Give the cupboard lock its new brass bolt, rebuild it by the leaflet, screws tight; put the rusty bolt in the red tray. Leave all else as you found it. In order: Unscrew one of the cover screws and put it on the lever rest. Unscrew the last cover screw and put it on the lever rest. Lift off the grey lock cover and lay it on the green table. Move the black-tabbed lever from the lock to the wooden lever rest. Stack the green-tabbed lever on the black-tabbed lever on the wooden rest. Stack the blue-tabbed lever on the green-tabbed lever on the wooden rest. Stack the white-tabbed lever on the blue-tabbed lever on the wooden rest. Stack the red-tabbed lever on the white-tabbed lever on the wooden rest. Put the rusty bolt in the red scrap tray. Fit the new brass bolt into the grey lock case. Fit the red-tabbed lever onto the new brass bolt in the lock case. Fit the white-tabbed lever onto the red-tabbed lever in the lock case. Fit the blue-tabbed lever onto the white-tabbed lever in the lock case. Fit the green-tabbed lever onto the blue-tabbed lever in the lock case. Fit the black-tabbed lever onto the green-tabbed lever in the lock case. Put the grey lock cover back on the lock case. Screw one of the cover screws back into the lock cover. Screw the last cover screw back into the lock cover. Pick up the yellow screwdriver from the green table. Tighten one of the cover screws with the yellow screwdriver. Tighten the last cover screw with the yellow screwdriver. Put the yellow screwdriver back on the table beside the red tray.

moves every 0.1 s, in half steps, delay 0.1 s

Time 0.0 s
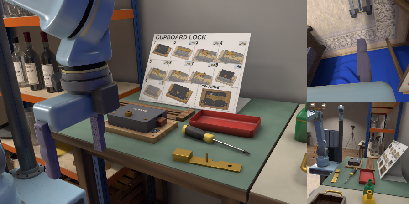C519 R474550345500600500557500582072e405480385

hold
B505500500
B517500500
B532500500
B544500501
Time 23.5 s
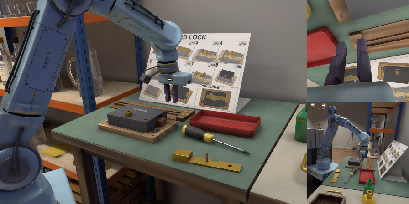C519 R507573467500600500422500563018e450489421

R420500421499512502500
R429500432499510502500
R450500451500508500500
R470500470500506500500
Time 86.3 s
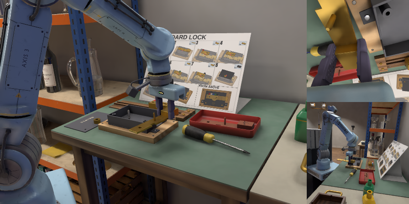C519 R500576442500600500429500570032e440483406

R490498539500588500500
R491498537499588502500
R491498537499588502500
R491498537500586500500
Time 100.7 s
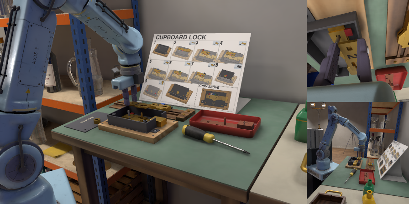C519 R475576479500600501558499582029e435484423

R490508484
hold
hold
R500506500
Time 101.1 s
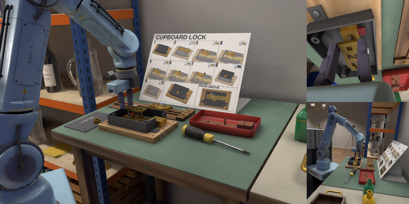C519 R473578475500600500558500582029e433483420

R499512497
R501520498500502500500
R500526500
R500526500
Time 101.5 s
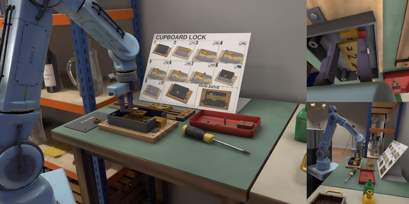C519 R473580475500600500558500581029e434483421

R500520500
R500510500
hold
hold
R500502500500500500510
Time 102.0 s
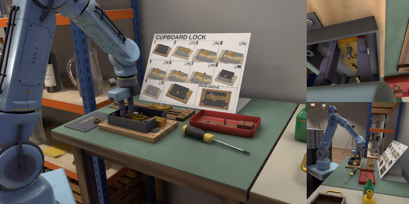C519 R473584475500600500558500581029e435484423

hold
hold
hold
R500488500
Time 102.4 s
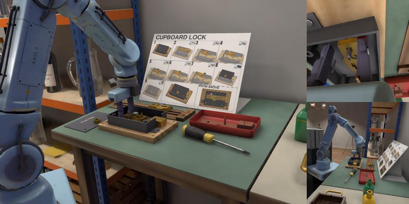C519 R473585475500600500558500581040e435484423

R501466503
R517456520
R542462548
R566476573
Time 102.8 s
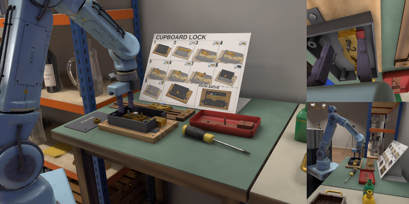C519 R474579477500600500558500581040e434484422

R577490584e566542558
R578504587e570550564
R571514581e562554563
R556522563
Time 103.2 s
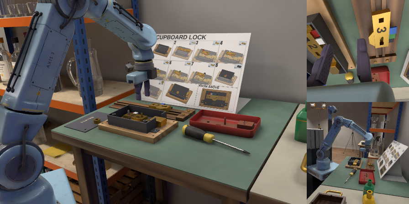C519 R487575492499600500558500581040e447492433

R531532535
R511526512501498498500
R503514505
hold
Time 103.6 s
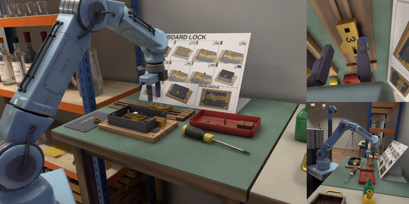C519 R497581503500600500558500582040e454499442

hold
R500510500
R500520500
R500528500
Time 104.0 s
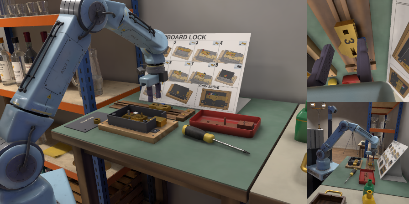C519 R497581503500600500558500582040e454500442

R500526500
R499518497
R497506497
R497500497
